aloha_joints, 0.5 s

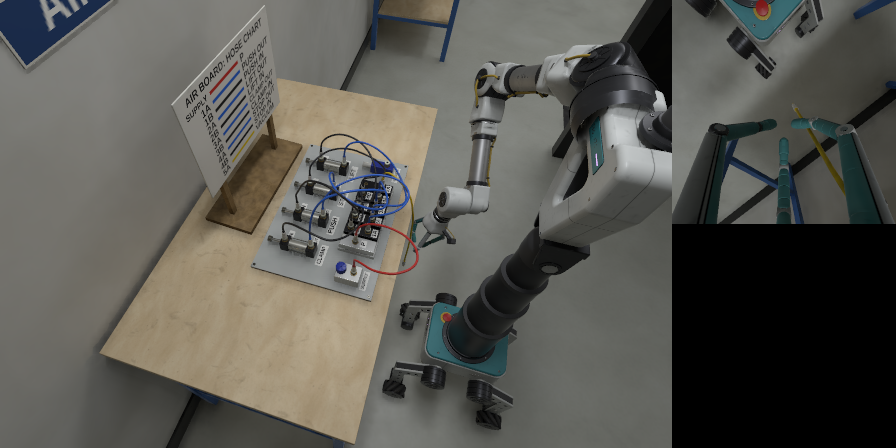R joints 40 49 -120 111 5 -57 90, 273 -188 648, 20 0 -98, 94 29 19, 26, tips 0 -19 200, 17 9 199, -17 9 200. Torso joints 485. Base. Camera 333 582 1841, 17 -53 -83, -95 -30 -1
[0.693, 0.848, -2.101, 1.939, 0.081, -1.003, 1.576, 0.15, 0.000, -0.019, 0.200, 0.017, 0.009, 0.199, -0.017, 0.009, 0.200, 0.485, 0.000, 0.000, 0.000]

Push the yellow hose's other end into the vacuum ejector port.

[0.639, 0.709, -2.072, 1.747, 0.094, -0.948, 1.625, 0.15, 0.000, -0.019, 0.200, 0.017, 0.010, 0.199, -0.017, 0.009, 0.200, 0.485, 0.000, 0.000, 0.000]
